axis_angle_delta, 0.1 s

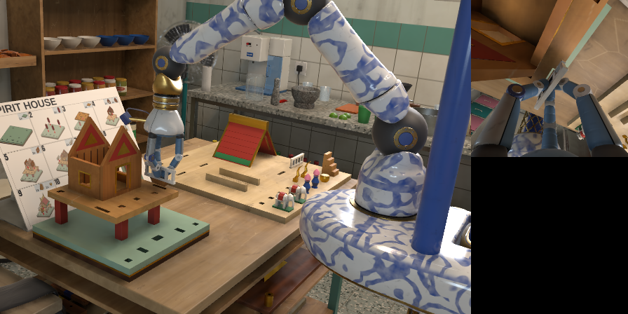R 538 199 144, -1 7 -100, 0 -100 -7, 2, tips 0 -10 147, 8 5 146, -7 4 147. Base. Camera -197 1079 555, 49 -81 -30, -84 -54 8

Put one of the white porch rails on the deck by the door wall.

position: -0.1 0.0 -0.5; rotation: 0.96 0.20 -0.18 1.0; gripper: 0.0; thumb: 0.0 1.0 -0.5; index: -1.0 -0.7 -0.6; middle: 1.1 -0.8 -0.7
base: 0.0 0.0 0.0
